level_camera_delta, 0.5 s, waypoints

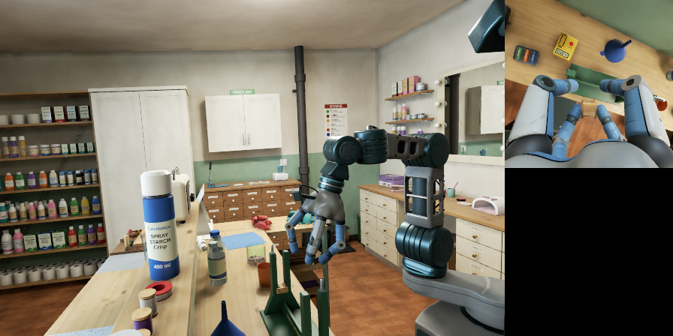R 126 287 685, -33 94 -4, 23 11 97, 50, tips 0 -38 158, 38 0 157, 0 31 158, -31 0 159. Base. Camera 564, -1 10 99, 100 6 0

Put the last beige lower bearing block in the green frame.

R478507442482531500485t500500500i500500500m500493498r507500498 B500500500
